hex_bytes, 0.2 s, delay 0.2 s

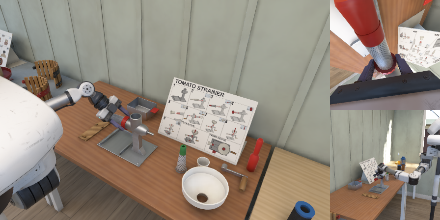R -155 662 855, 70 71 -3, 47 -43 77, 58. Base. Camera 814, 2 57 82, 100 -4 0

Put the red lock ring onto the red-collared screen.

8017FD80268F7FD91E909800800800
